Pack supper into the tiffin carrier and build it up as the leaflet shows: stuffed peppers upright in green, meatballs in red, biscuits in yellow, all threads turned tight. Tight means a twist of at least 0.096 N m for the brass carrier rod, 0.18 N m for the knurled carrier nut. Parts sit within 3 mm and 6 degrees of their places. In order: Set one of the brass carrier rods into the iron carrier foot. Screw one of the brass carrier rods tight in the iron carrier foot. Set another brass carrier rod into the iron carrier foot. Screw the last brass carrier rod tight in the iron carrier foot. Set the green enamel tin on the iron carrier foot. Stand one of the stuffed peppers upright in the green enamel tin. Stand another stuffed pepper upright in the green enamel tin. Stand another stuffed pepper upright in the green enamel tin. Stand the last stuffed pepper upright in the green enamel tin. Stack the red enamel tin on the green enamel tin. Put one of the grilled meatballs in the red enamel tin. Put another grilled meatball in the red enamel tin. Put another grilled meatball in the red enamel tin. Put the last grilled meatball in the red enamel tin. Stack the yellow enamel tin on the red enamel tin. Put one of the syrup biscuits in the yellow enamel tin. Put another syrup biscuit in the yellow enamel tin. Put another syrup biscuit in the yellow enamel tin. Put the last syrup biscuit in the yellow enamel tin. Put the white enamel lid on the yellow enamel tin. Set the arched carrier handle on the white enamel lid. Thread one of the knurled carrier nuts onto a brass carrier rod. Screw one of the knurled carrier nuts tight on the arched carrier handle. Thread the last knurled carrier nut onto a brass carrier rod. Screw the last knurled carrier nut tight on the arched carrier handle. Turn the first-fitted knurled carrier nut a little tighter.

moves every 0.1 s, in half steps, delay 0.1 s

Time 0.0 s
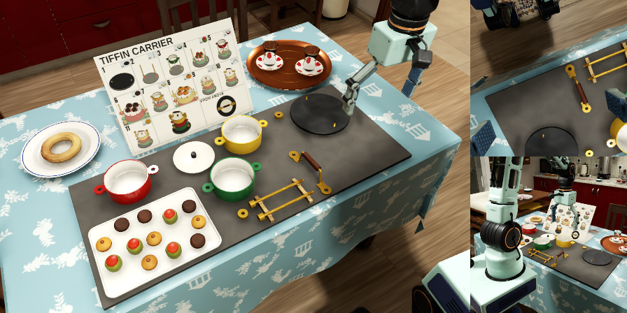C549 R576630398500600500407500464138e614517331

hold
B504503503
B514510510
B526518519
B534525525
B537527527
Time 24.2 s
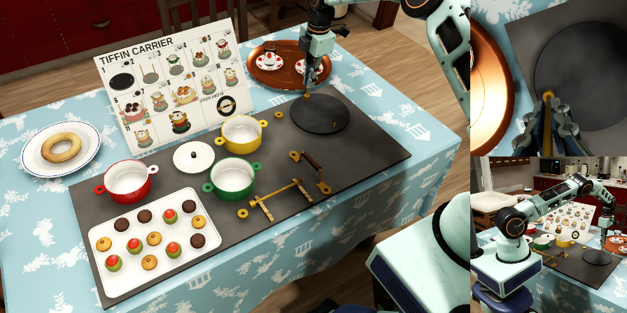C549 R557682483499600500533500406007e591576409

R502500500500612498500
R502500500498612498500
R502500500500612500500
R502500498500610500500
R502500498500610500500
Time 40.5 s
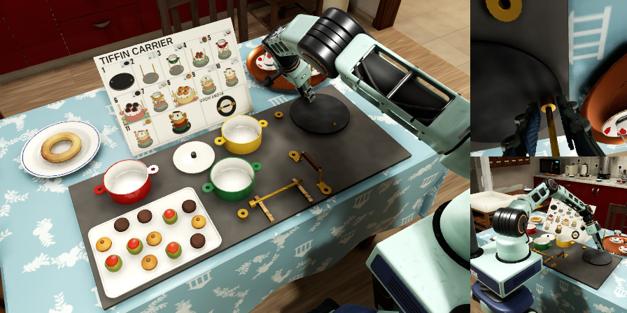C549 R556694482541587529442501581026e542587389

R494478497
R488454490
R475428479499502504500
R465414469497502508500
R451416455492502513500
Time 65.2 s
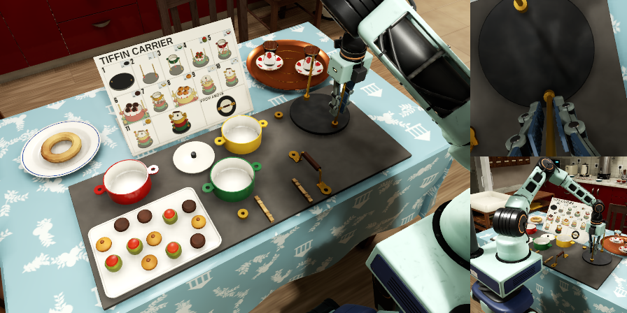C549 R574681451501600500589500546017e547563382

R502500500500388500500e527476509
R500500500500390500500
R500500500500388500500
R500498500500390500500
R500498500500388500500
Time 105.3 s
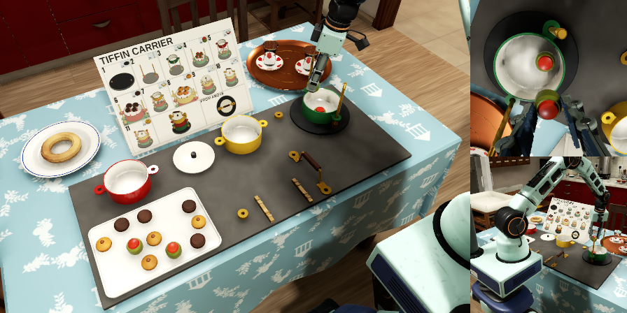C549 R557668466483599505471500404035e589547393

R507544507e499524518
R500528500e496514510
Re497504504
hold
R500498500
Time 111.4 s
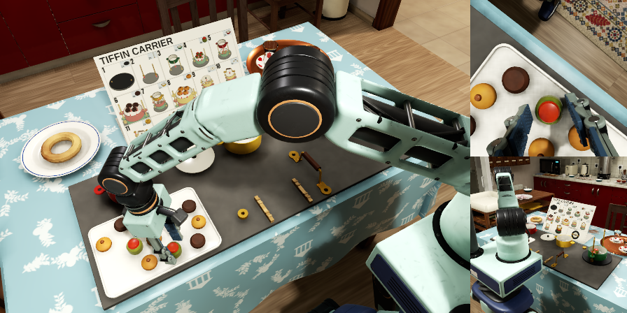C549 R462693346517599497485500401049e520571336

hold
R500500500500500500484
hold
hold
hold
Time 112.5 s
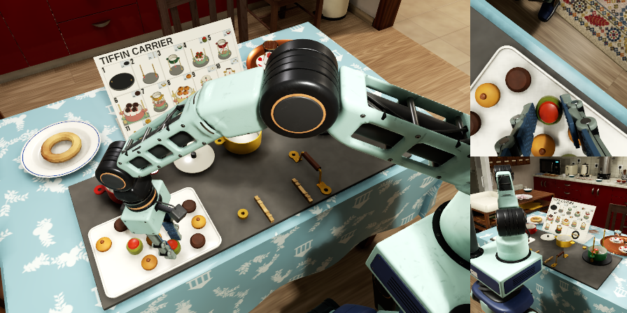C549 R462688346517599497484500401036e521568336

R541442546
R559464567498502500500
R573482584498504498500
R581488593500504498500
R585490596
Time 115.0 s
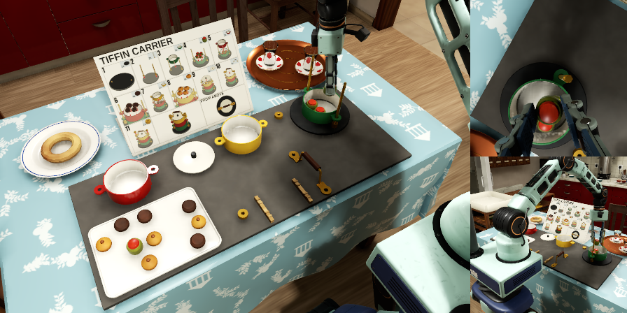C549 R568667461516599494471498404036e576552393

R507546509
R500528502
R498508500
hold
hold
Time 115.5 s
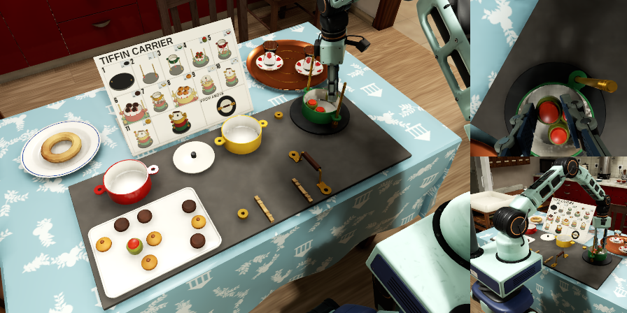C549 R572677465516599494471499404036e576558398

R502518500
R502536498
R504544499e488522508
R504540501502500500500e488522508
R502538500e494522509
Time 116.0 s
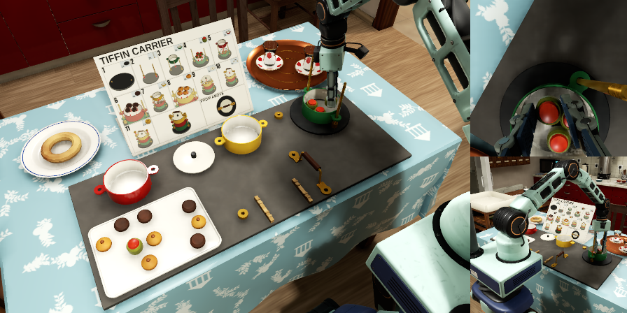C549 R572683465516599494471499404036e575562399

R502532500
R502518498
R502504500500500500510
R500498500500500500505
R500500500
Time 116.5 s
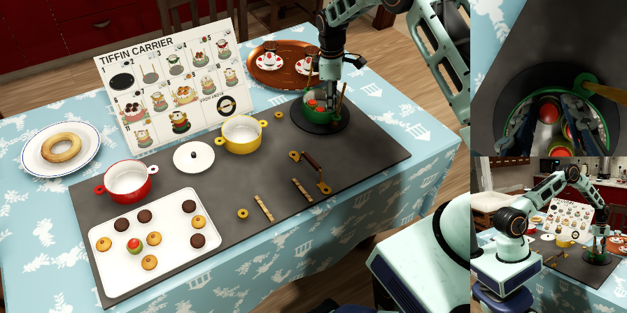C549 R573690465516599495471500404036e575566401

hold
hold
hold
R498480500
R496456499
R492434497
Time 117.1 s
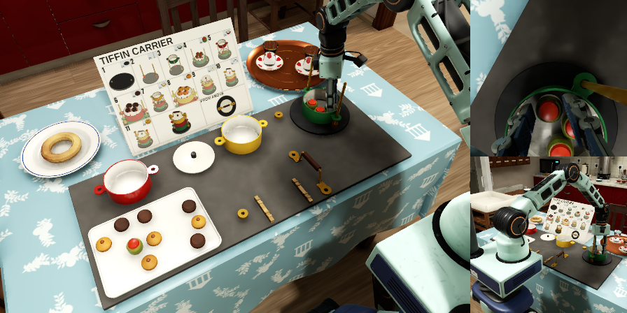C549 R573689465516599495471500404041e575565400

R487428492500500500508
R471434479500498502500
R454452462
R433474440499496504500
R416492424501494506500
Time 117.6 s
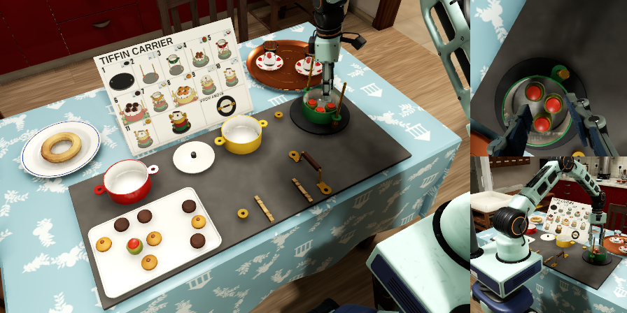C549 R566672460515599496472500404049e574553393

R409500417501494506500
R405500414499494506500
R407500417499494508500
R407500417499494508500
R407500415501492508500
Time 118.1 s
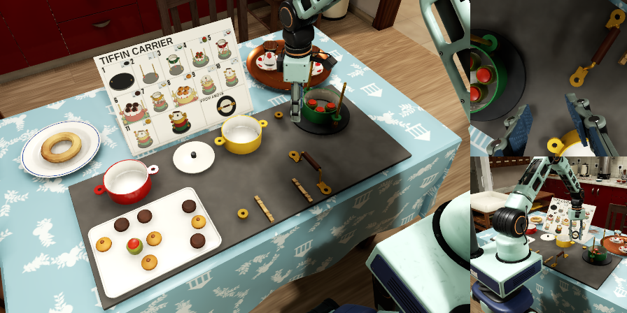C549 R541670439509600497478499403049e566544381

R407500415501492508500
R407500417499494508500
R407500417499494506500e464494459
R407500415501494506500e463496457
R405500414501494508500e466500460
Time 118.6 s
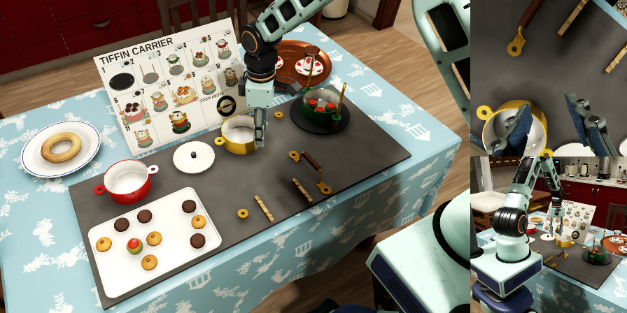C549 R512670414502600499485499401049e557541369

R409500417499494508500
R407500417501494508500
R409500417501494508500
R407498415501492508500
R407498417501492508500
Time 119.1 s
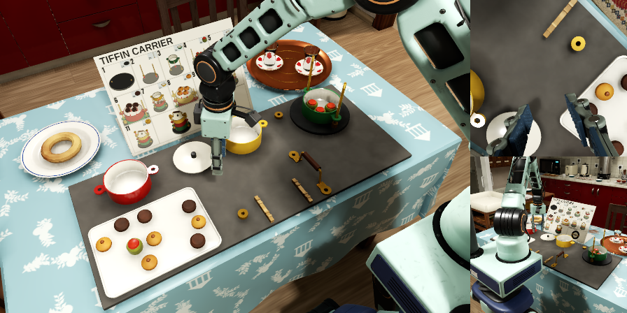C549 R486670391496600499491499400049e547542359

R407500417501494508500
R409500417501494508500
R407500415501492508500
R407500415501492508500
R409500417501494508500
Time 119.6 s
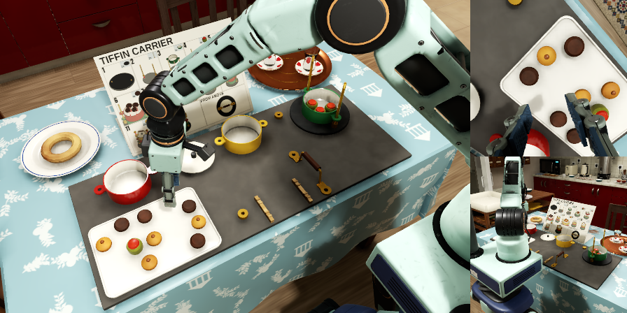C549 R460670368489599500498500400049e537548348

R412502422501494508500
R421510429501494508500
R444530450
R465548468499498504500
R482554487
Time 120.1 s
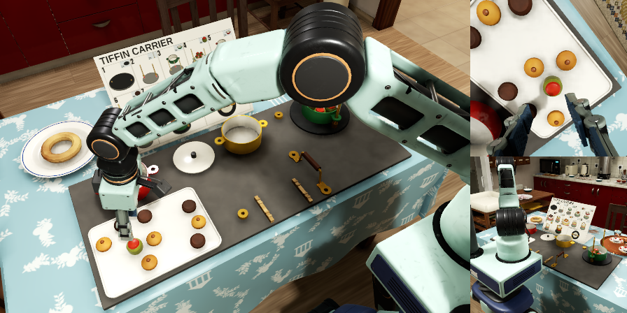C549 R440675350485599500502500400049e526559339

R494548497
R500530500
R500508500500500502500
hold
hold
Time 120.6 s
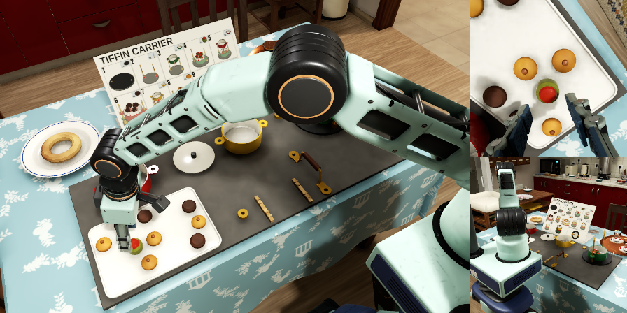C549 R438683349483599500503500400049e523566339

R500520500
R500540500
R500548500e487528492
R500540500e491522494
R500524498
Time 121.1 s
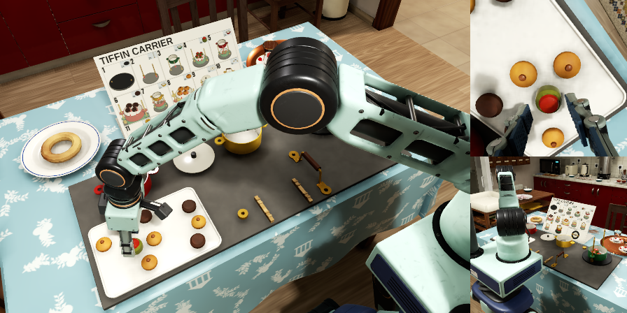C549 R438691349483599500503500400049e521570338

hold
R500500500
R500500500500500502484
hold
hold
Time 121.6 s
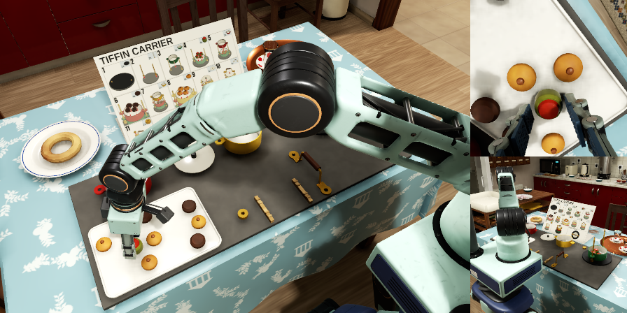C549 R438693349482598500503500400041e520571339

hold
hold
hold
R502480500
R502456500
R509434508500502500500
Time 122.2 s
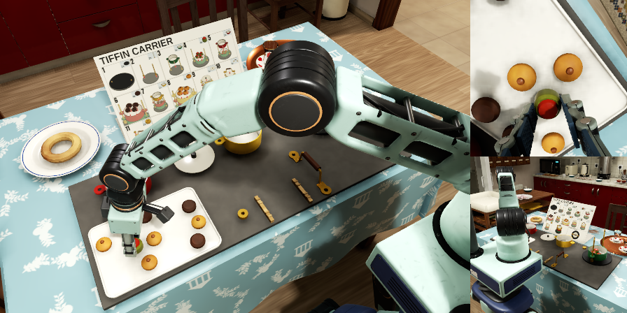C549 R438693349482598499503500400036e521570339

R519430520500508498500
R536442539500516498500
R555460556500524500500
R572480574500530500500
R583488583500536500500
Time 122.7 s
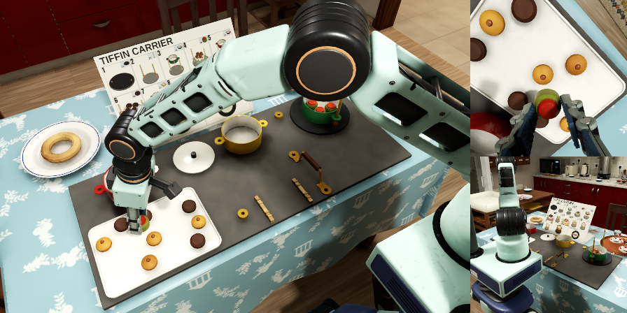C549 R446676356482598502491500400036e529556340

R585492586498536500500
R586492588500536498500
R586494588500538498500
R586492586500538498500
R590492589500538498500
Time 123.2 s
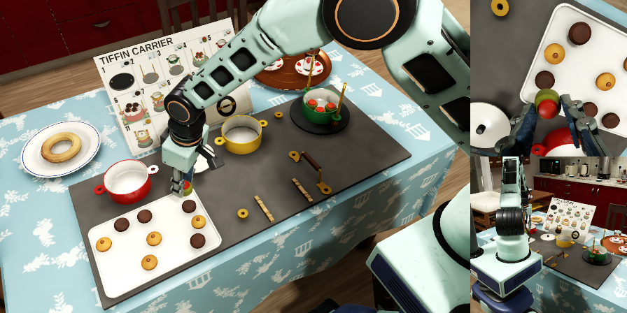C549 R470674379484598508458500409036e539544347

R588492588500536500500
R588492588500536500500
R586492588498538498500e524488523
R585492586500538498500e521492522
R586494586500536498500e522494526
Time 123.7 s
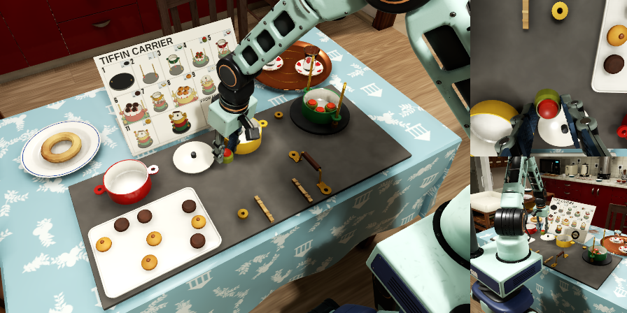C549 R495671403487598512428499430036e549538354

R588492588500536500500
R588492588500536500500
R586492586500538498500
R588492588500538498500
R588492588502536498500
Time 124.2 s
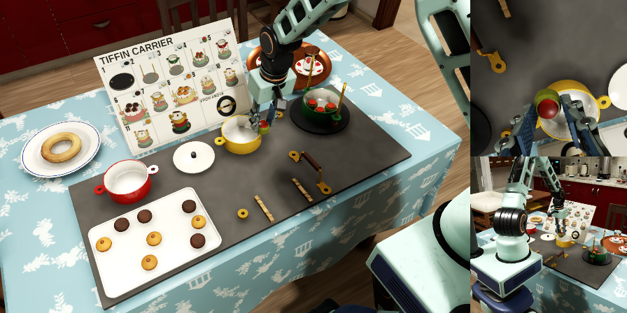C549 R517669425492598515410499456036e556537363

R586492586502536500500
R586492588500538500500
R588492588500538500500
R585492586502536500500
R587492584502536498500
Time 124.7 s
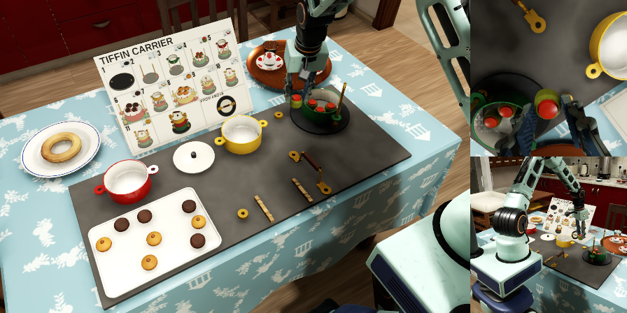C549 R544667451499599517400500494036e562541374

R583494583500536498500
R572502574500530500500
R557522557502524500500
R538540537502516500500e498540534
R517550519
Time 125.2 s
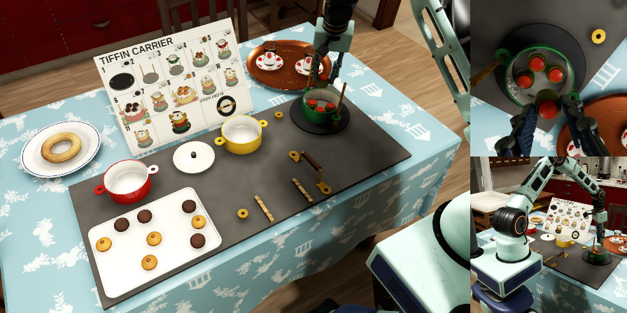C549 R565668471504599517403500524036e566550386

R505546507502502498500
R502526500
hold
hold
hold
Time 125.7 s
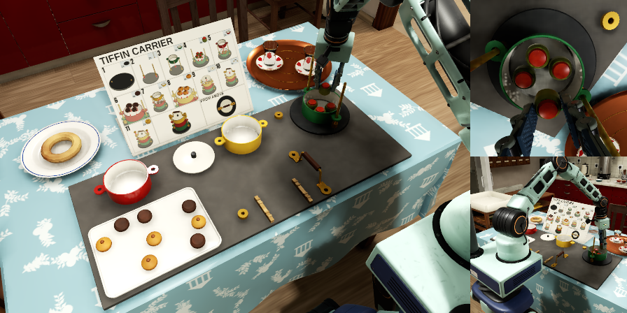C549 R568677474505598517404500528036e565556390

R498518500
R498536500
R500546502
R500542502500500502500
R500538502
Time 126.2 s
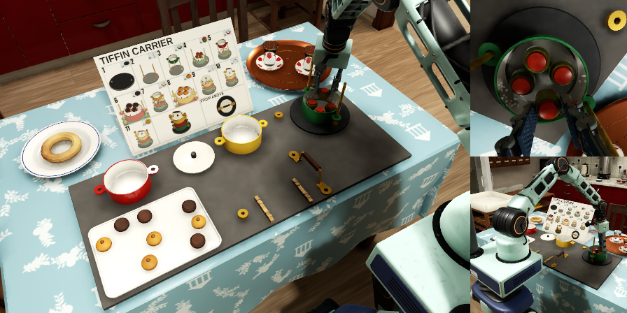C549 R568683474505598517404501528036e564559393

R499530504
R500518502
R500506500500500500505
hold
hold
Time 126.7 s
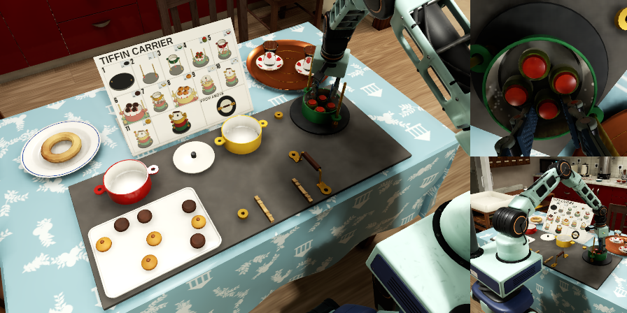C549 R568690474505598517404500528036e565564395

hold
hold
hold
R500478500
R498454498
R495434491500498500500
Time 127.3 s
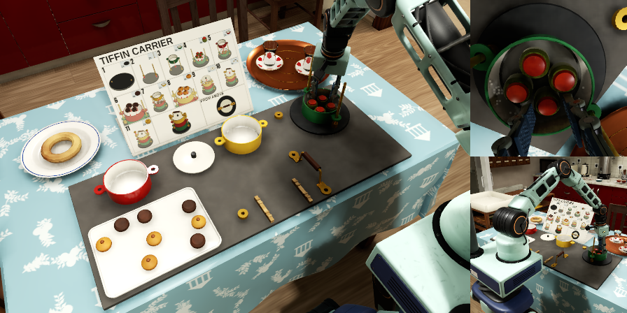C549 R568688474505598517404500528041e565562395

R488426488500494500540
R469436478498486498540
R447454466496476497540
R419474453494464497540
R402490444495456495540
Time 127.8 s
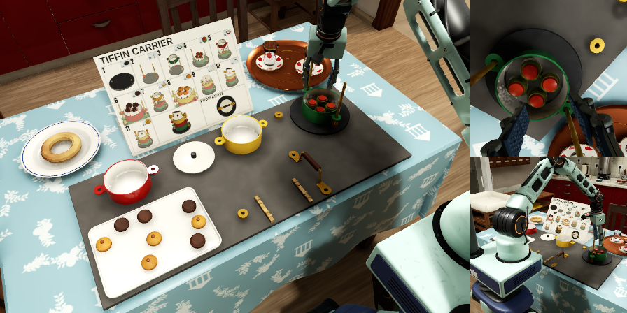C549 R558671468503599516401501513065e564551386

R391498440497450495540
R389500438494450497540
R389500436494448497538
R393498439494450497500e468502472
R391498438494450497500
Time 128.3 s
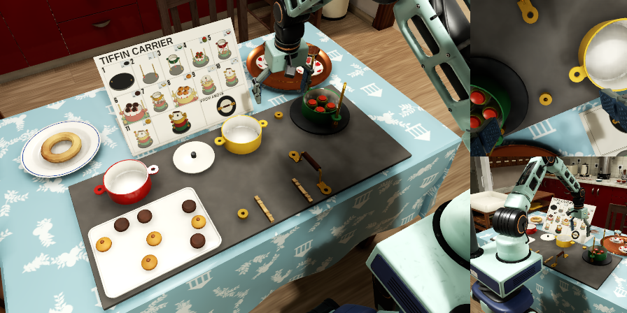C549 R531670453500599513405504471128e556548378

R387500436494448497500
R389500436494448497500
R389498436494450497500
R391498438496450497500
R393498439496450497500
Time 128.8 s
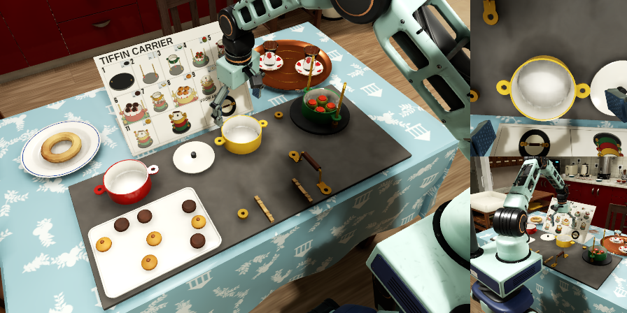C549 R500669436498600508430504429138e547552372

R391498438494450497500
R391500436494450497500
R395500439494452499500
R400502444496454499500
R420518456498464500500
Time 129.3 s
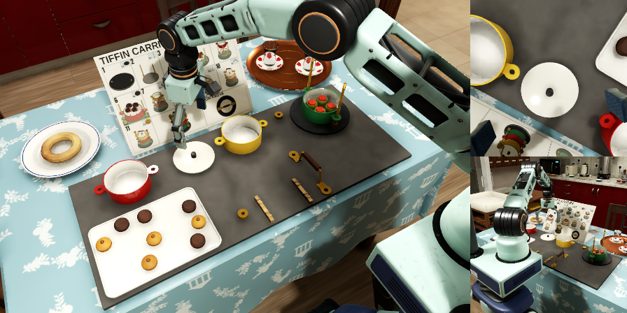C549 R467669418499600502476501403138e536565370

R443536466498474500500
R469544482498486500500
R485544493500494502500
R494528499500498502500
R498508500
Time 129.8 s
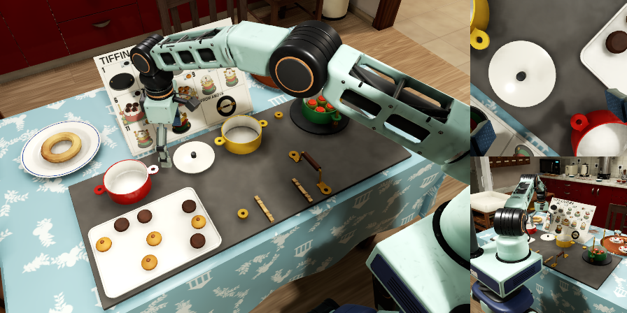C549 R456679412500600500494500400138e528581369

hold
hold
B500502500
B500507500
B500513501
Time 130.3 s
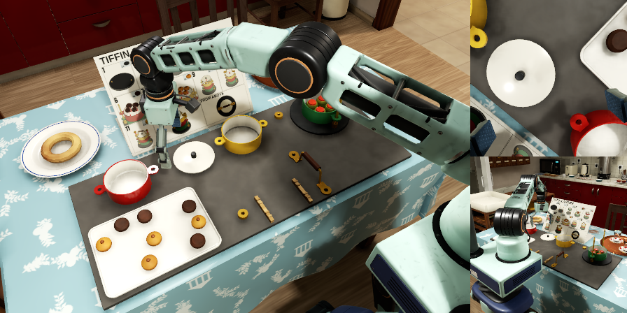C549 R456679412500600500493500400138e528582369

B500520502
B501526502
B501530502
B501532503
B500533503
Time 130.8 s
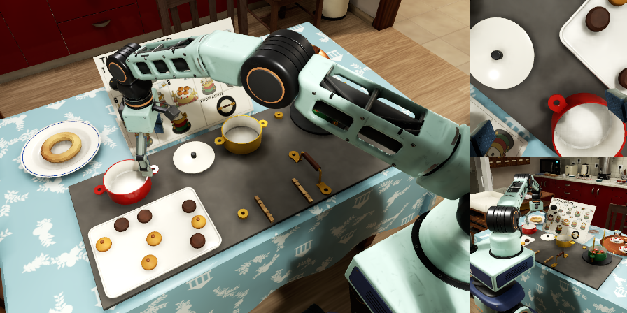C549 R443679405500600500494500400138e517582363

B500531503
B500529502
B501525502
B501519502
B500512501
